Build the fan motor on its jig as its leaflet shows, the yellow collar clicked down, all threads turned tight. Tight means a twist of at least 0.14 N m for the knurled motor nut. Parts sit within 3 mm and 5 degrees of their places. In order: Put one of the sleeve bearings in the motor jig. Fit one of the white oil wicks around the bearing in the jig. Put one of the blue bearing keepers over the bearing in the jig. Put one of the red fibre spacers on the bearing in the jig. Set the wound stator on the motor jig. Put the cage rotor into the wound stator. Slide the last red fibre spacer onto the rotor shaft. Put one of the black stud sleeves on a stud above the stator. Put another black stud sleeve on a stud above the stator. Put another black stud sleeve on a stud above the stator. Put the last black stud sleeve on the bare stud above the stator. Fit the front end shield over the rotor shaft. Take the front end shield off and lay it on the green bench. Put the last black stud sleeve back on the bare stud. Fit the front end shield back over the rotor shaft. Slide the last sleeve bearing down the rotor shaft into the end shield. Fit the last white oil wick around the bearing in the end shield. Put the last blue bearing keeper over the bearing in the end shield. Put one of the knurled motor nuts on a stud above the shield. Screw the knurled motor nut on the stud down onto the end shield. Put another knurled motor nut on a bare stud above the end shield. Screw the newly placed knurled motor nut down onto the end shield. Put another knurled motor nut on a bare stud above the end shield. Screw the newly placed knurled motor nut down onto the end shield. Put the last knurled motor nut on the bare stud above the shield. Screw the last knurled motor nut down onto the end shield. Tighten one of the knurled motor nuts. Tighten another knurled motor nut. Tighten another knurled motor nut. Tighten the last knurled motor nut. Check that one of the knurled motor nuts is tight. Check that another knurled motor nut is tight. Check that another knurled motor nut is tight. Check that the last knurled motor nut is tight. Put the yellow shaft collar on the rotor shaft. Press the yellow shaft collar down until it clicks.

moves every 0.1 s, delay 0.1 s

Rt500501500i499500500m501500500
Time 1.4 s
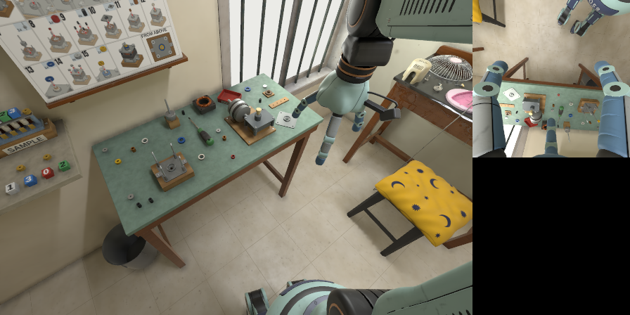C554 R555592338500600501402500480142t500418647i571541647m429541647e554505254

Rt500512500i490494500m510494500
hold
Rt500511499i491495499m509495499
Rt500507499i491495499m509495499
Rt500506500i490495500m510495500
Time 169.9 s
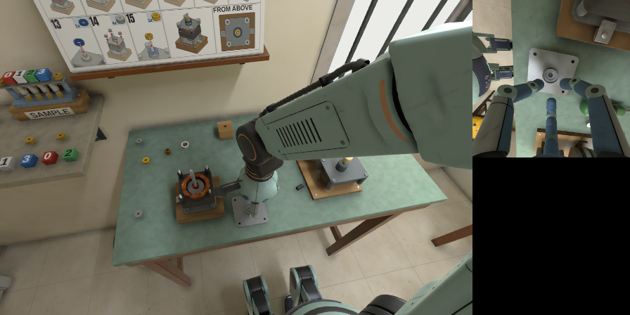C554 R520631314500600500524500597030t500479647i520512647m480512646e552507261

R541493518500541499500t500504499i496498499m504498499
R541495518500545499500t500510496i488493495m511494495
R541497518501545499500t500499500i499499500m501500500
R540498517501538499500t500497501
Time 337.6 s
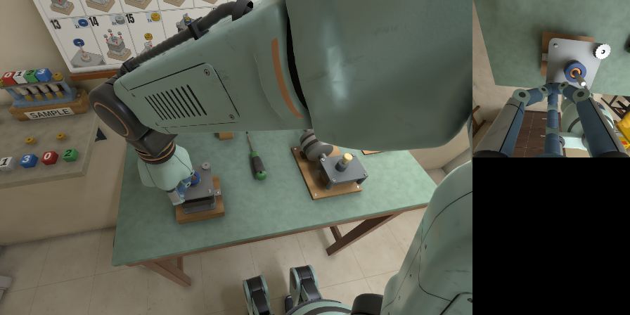C554 R472608307500600501597501477000t500495646i507503646m495506646e540510266

R502488501t500503498i493497496m504494496
R509477504500499500500t500492499i504503498m494501499
R519472507500496500500t500484500i512507500m487506500
R534478513500493500500t500485500i512508500m487506501
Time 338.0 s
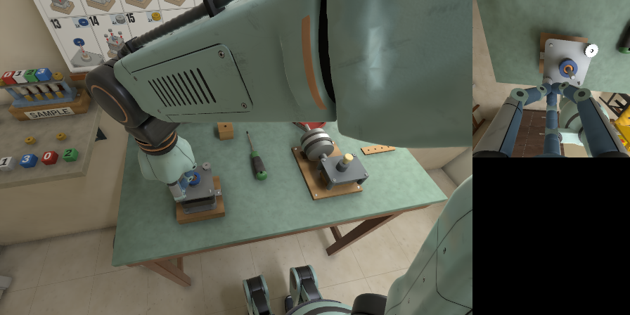C554 R477599308500600501598500480007t500488646i509505645m490506645e545508263

R546486520499490500500
R553493525499488500500
R555499527500488500500m498501500
R555503529501488499500
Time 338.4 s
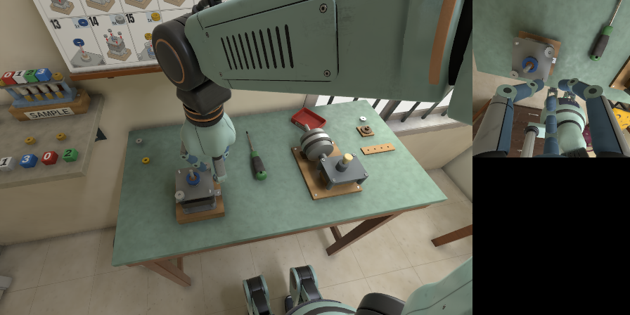C554 R498596318499600500600501496028t500478647i519511646m481511647e554506257

R555505530500488499500
R554507531500489499500
R554508531500489499500
R554510532501489499500
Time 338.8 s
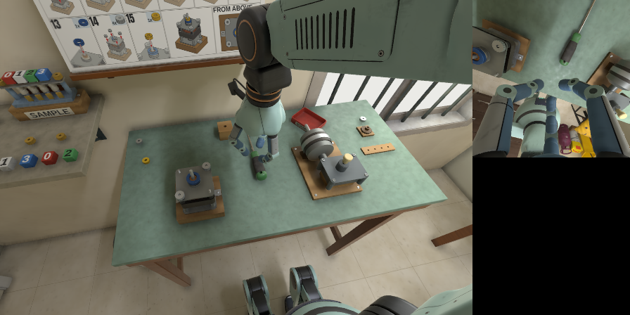C554 R522598331499600499599501513029t500478647i519512646m481511647e554506257

R553511532501490499500
R554511533501490499500
R553511534500490499500
R553512534500490499500
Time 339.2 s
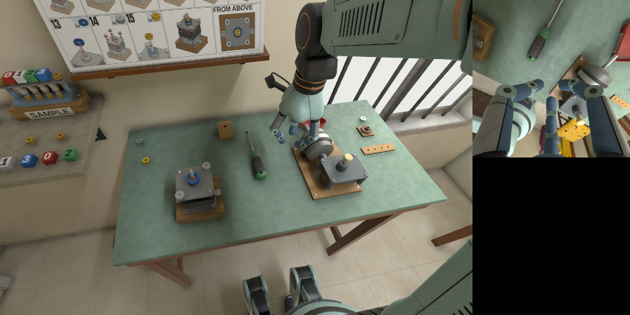C554 R544603345499600500596501528029t500478647i519512646m480511647e553508265

R552513534500490499500
R553514535501491499500
R552514535501491499500
R551514535501491500500
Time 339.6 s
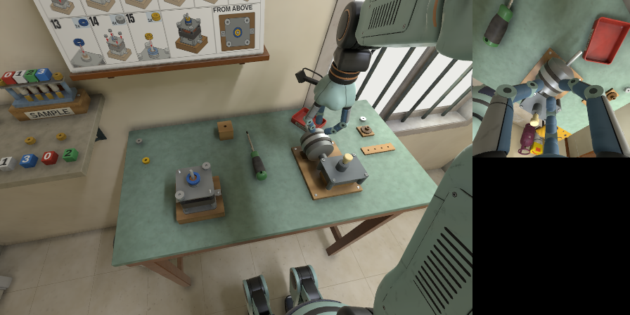C554 R567608360499600500591501541029t500478647i519512646m480511647e557514280

R551515535500491500500
R551516535500492499500
R551516536501492499500
R550517535501492499500
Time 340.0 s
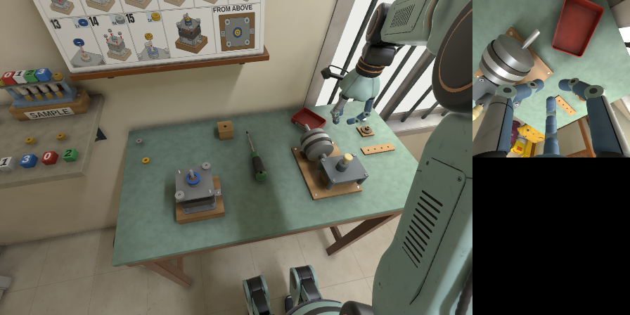C554 R589614375499600500585501553029t500478647i519512646m480511647e566524296

R551518535501492499500
R550520536501493499500
R548521535500493500500
R542522530500494500500
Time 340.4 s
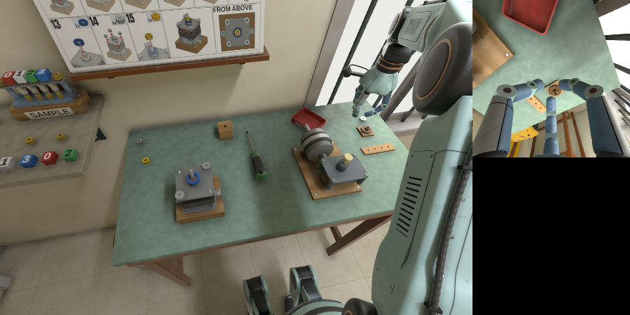C554 R610622390499600499579501562029t500478647i519512646m480511647e579542311

R534523525501495499500
R521521516
R509519508
R503511502
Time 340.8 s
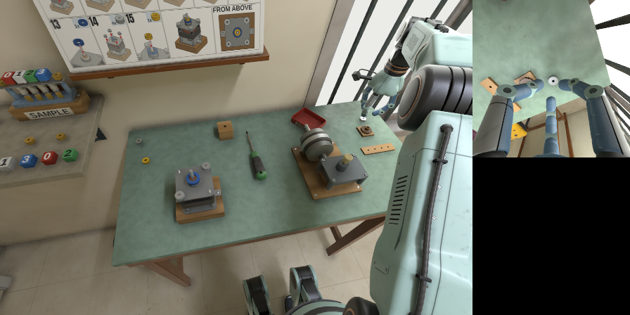C554 R620631397500600500576500565029t500478647i519512646m480511647e586557318

hold
R500500500
hold
R499501500
R499506500
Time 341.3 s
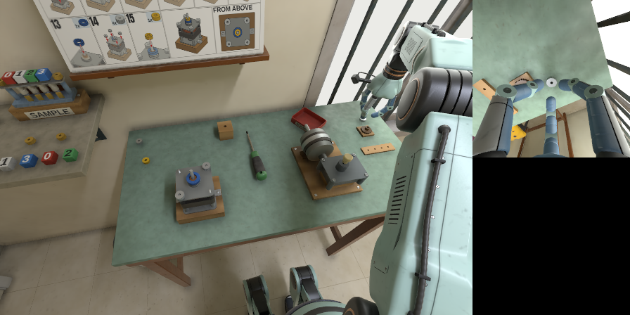C554 R620632397500600500576500565029t500478647i519512646m480511647e586556318

R500512500
R500514501
R500513501
R500510500
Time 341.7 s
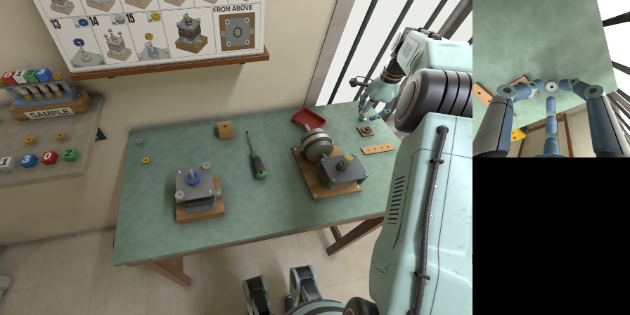C554 R620636397500600500576500565029t500478647i519512646m480511647e586558319

R500507499
hold
R500502500
Rt500505500i497497500m504498500
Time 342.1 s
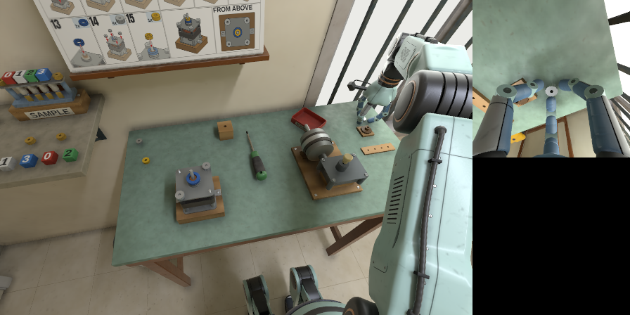C554 R620638397500600500576500565029t500478646i519512646m481511646e586558319

hold
Ri496498500m504498500
Rt500505500i496498500m504497500
Rt500505500i496498500m504497500
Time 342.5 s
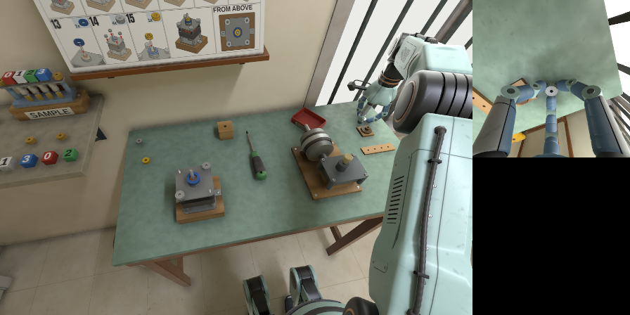C554 R620638397500600500576500565020t500483647i516509646m484509647e586558319

Rt500505500i496498500m504497500
Rt500501499i499499499m502499499
Rt500502498i497498498m503498498
R500502500
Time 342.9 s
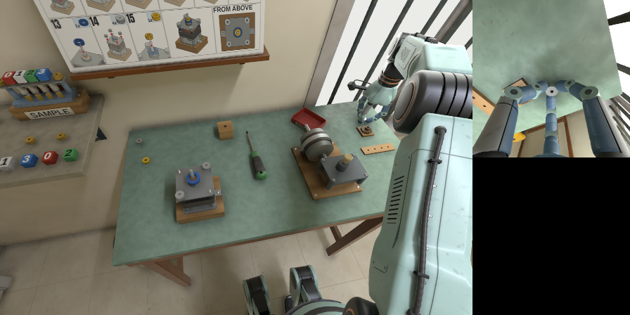C554 R620638397500600500576500565018t500484647i515509647m485508647e586558319

R500499500
R499494500
R500487500
R500483500
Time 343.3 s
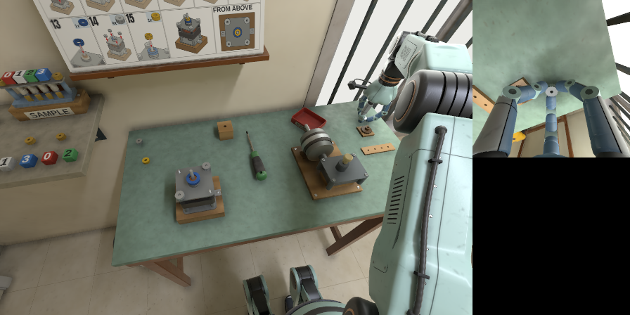C554 R620636397500600500576500565017t500484646i515509646m485508646e586558319

R500489500
hold
hold
R495492498500498500500
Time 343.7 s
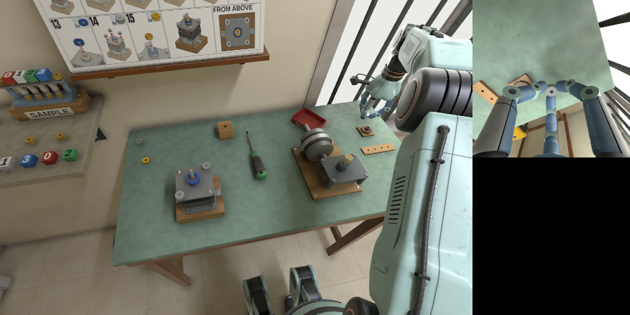C554 R620633397500600500576500565017t500484646i515509646m485508646e586557318

R488484494500497500500
R475479488500494500500
R463477482500491500500
R454477477500489500500
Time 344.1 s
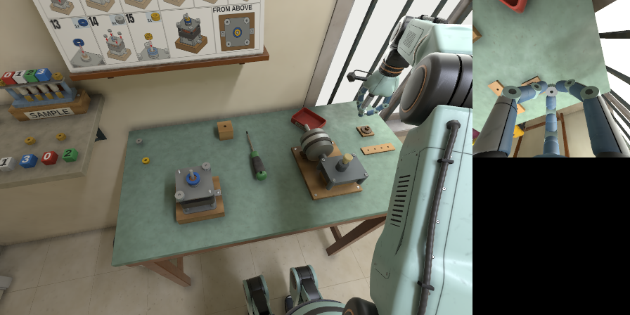C554 R610625392500600501570499572017t500484646i515509646m485508646e579544313

R449478475499488501500
R447479474499488501500
R446480474499487500500
R446481474499487500500
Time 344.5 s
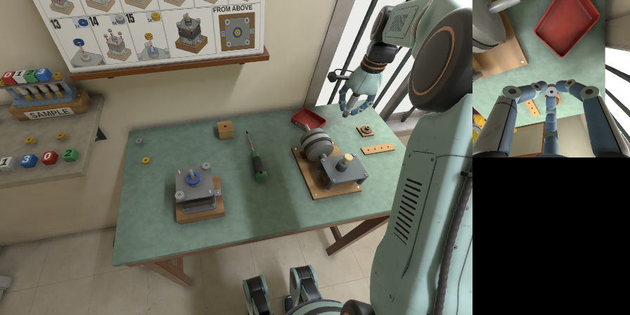C554 R588616381500600500555499583017t500484646i515509646m485508646e566528301

R446482474499487501500
R446483474500487501500
R446484474500486501500
R445485474499486500500
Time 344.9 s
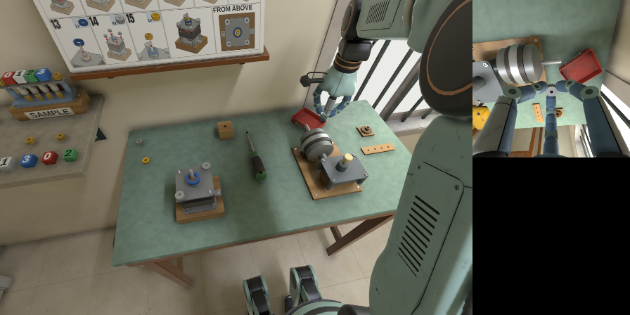C554 R564609370500600501538499593017t500484646i515509646m485508646e557518287

R445486474499486500500
R445487474499487501500
R444487473499487501500
R445488474499486501500
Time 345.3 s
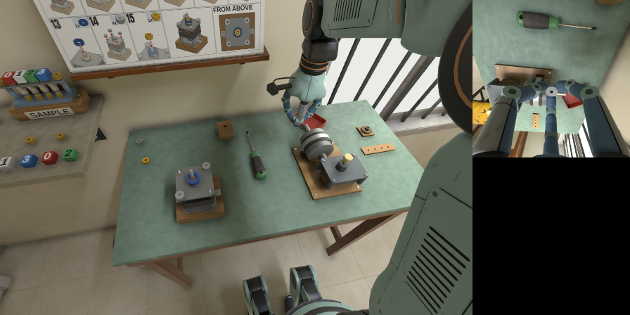C554 R540603358501600501518499598017t500484646i515509646m485508646e551512276

R445490474499486501500
R444491474500486501500
R443491473500486501500
R443492473499486501500
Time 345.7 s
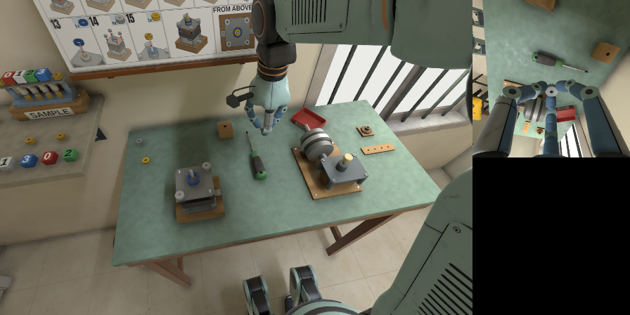C554 R516598346500600501497499600017t500484646i515509646m485508646e549510269

R444495474499487500500
R443497474499487500500
R443498474499486501500
R443500474499487501500
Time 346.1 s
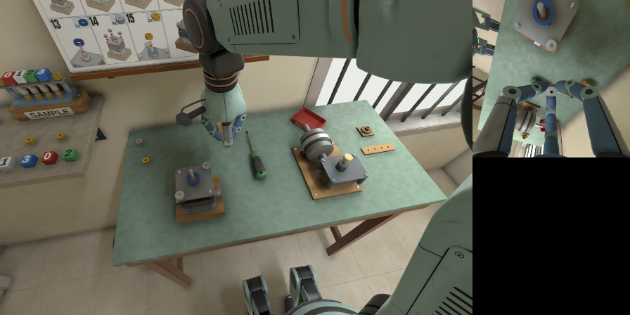C554 R492597334501600500477500597017t500484646i515509646m485508646e544510269

R445504474500487501500
R453509478500489501500
R462512482499492501500
R477516489499495501500
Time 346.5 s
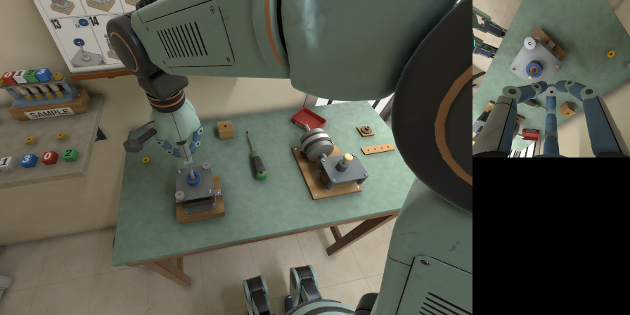C554 R472600324501600500461500592017t500484646i515509646m485508646e536513272

R490517496
R497511499
hold
hold
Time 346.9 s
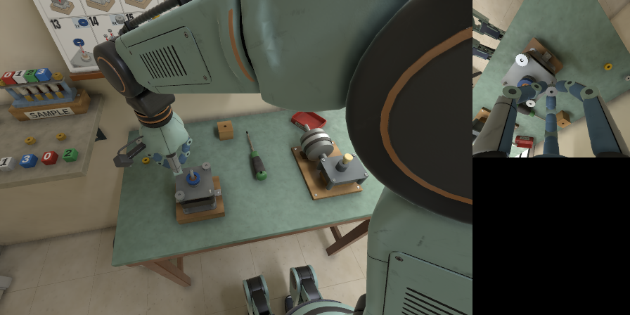C554 R469605323500600500460500591017t500484646i515509646m485508646e534514273

hold
R500504501
R500508501
R500508501
R500505500
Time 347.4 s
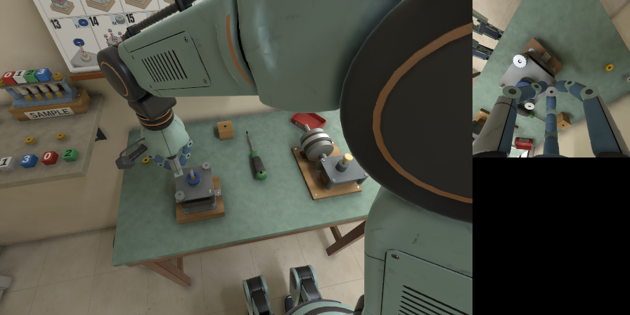C554 R469607323500600500460500591017t500484646i515509646m485508646e533514273

R500505500
R500505500
R500505500500504500500
R500504500500512500500
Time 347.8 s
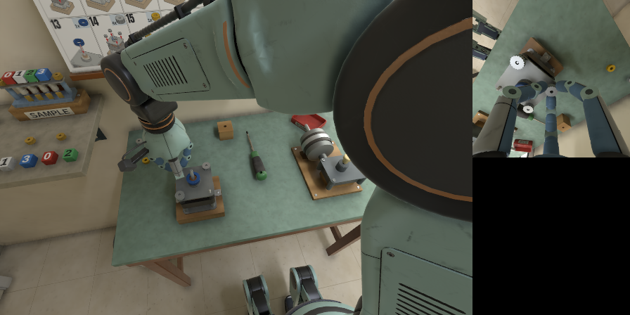C554 R469609323500600500462500592017t500484646i515509646m485508646e533515274

R500503500501526500500
R500502500501540500500t500502500i498497499m503500499
R500501500500547500500
R500501501500548500500
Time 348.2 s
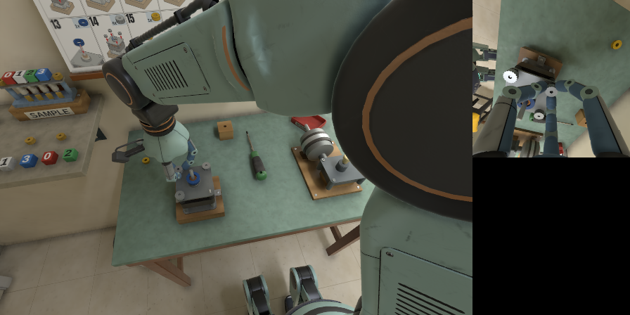C554 R469610323500600500514500599017t500484647i515507646m486509646e533515274

R499501501500537500500i497500499m502498499
R499501500500524500500
R500501500500512500500
hold
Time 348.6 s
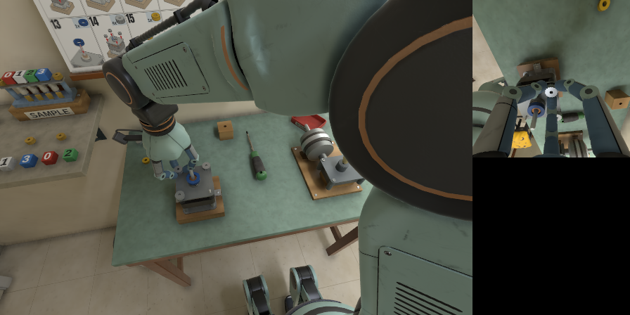C554 R469610323500600500551500586018t500484647i515507646m486510646e533515274

Ri497501500m502496499
R500501500500500500500
Rt500502499m501497499
R500500500t500501500i499499500m501500500
Rt500499500i501499499m500502500
Rt500496500i503500499m498503500
Ri503501499m497502500
hold
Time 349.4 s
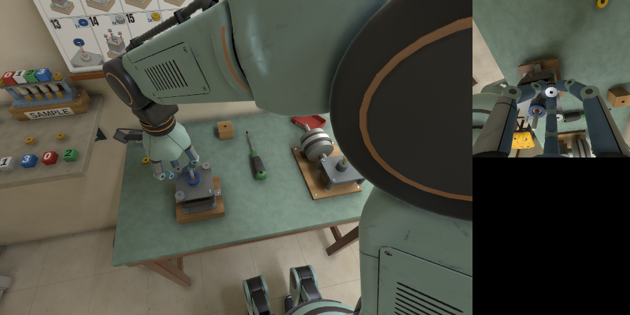C554 R469610323500600500551500586021t500482647i516508646m484510647e533515274

R500498500t500498500i501501500m499500500
R500494500t500499500
R500490500
R500490500i500501501m500499500
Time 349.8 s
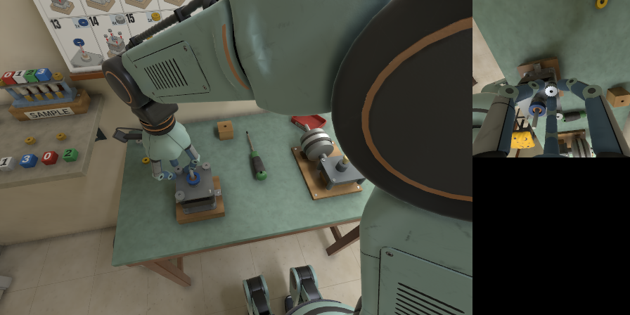C554 R469608323500600500551500586025t500479647i518509646m483511647e533514273

R500492500500498500500t500506500i496499501m504497500
R500495500500488500500
R500498500500476500500t500506500i495498500m505497500
R500500500500470500500t500506500i495497500m505497500
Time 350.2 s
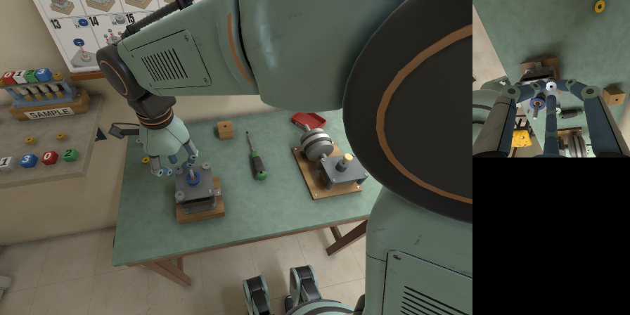C554 R469606323500600500540500592018t500484647i515509647m486509647e534514273

R500500500500470500500t500506500i495497500m505497500
R500500500500470500500t500506500i495497500m505497500
R500500500500470500500t500506499i495497499m505497499
R500500500500470500500t500506499i495497499m505497499
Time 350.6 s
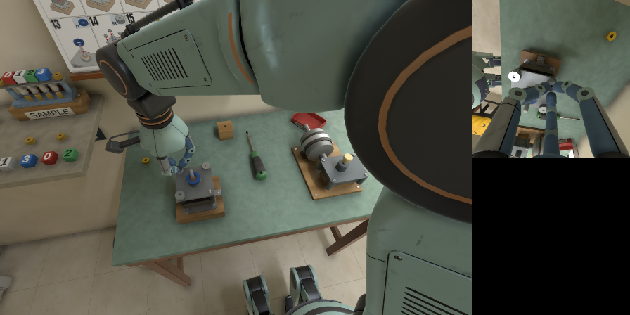C554 R469606323500600500496500600005t500491647i510506647m491506647e534514273

R500500500500470500500i495497500m505497500
R500500500500469500500t500502499i498499499m501499499
R500501500499469500500t500505498i494497497m505496497
R500504500499470500500t500506497i494496496m506496496
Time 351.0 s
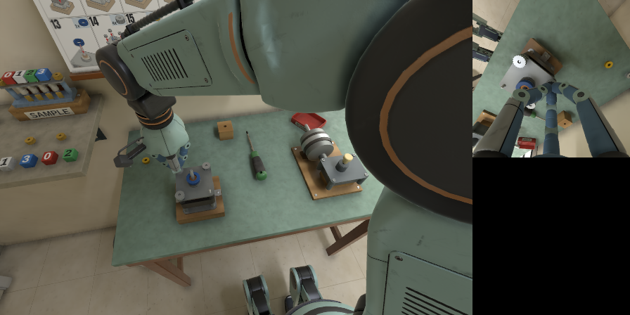C554 R469605323499600500452499588000t500493647i507504647m493505647e534514273

R500507500500476500500m506496497
R500507500500504500500
R500508500500535499500t500506497i493495496m507495496
R500508500500550499500t500509495i489493493m511493493
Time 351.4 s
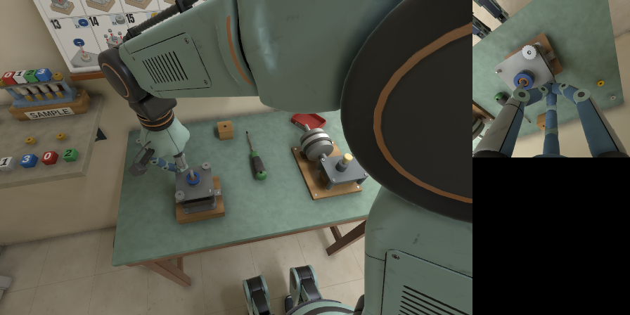C554 R469607324499600500443500582000t500494647i507504647m494505647e533514274

R500508500500553500500t500511495i487492493m512492493
R500508500500554500500
R500508500500554499500t500510495m512492493
R500508500500555499500
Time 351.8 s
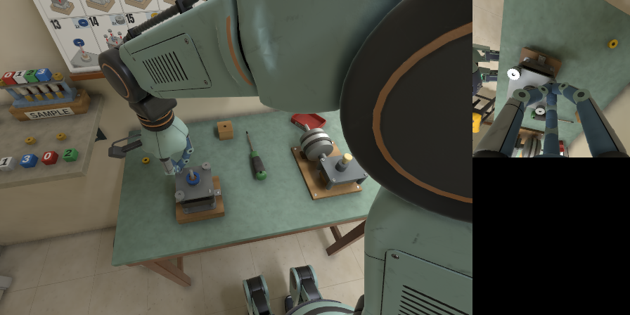C554 R469607324499600500516500599000t500495647i506504647m494505647e533514274

R501508500500554500500
R501508500500554500500
R500508500500555499500
R500508500499555499500
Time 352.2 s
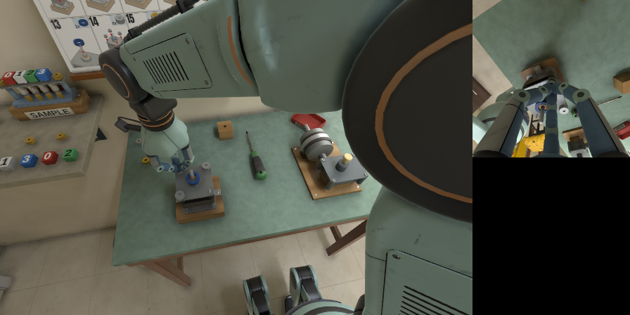C554 R469607324499600501581501558000t500494647i506504647m494504647e533514273

R501508500500554499500
R501506500500553499500
R500504500500547499500
R500501500499509500500
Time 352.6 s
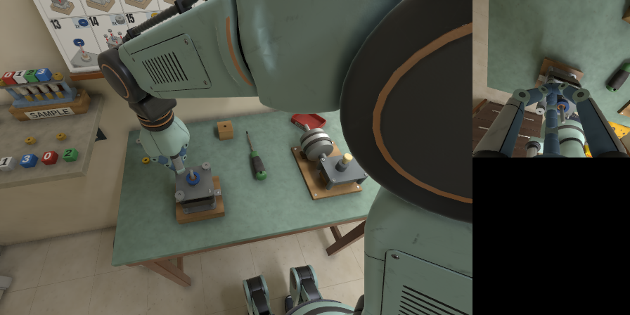C554 R469607324500600500599500484000t500494647i506504647m494504647e533514273

R500499500499466500500
R500499500500446500500
R500499499500441500500
R500499500500441500500i488493492
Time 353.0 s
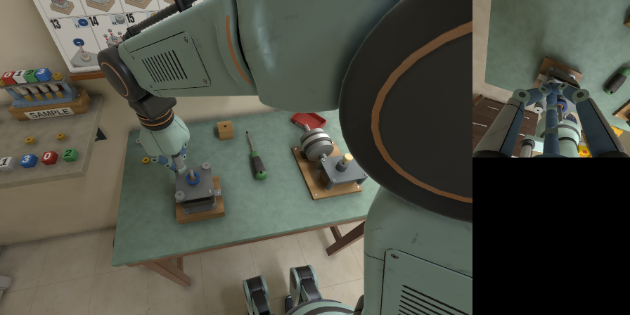C554 R469606323500600500595500531000t500494647i506504647m494504647e534514273

R500500500500441500500
R500500500500441500500
R500500500499440500500
R500500500499441500500t500508496i492495495m509494495
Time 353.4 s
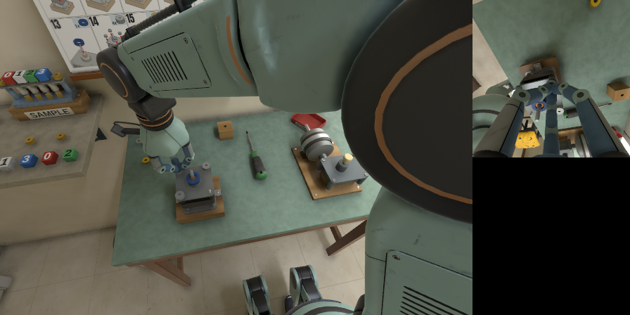C554 R469606323500600501536500593000t500494647i506504647m494504647e534514273

R500500500500441500500t500504498i496497497m505497497
R500500500500441500500
R500500500499441500500i495497497m505497497
R500501500499441500500i495497497
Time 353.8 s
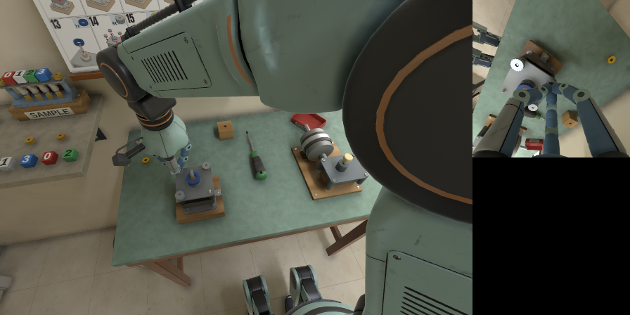C554 R469606323500600500451500587000t500494647i507504647m494505647e534514273

R500500500500441500500
R500500500500440500500m505497497
R500500500500441500500
R500500500500441500500m504497497
